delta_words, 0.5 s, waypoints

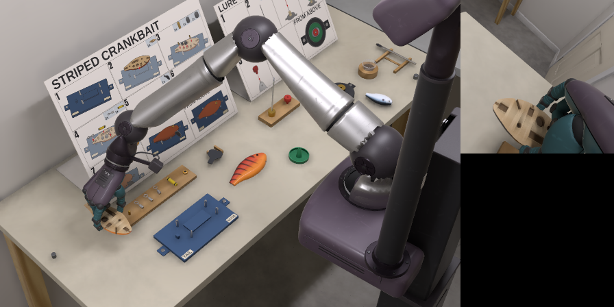R -278 1335 1091, 0 100 0, -63 0 -77, 34, tips 15 14 124, 15 81 125, 6 45 63, -10 43 56, -22 42 51. Base. Camera 1408, 0 71 70, 100 -1 0

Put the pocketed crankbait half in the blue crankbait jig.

R right 98 down 1 away 4 ccw 40 close 15t500511499i501490499r500500500l501500500 B500500500
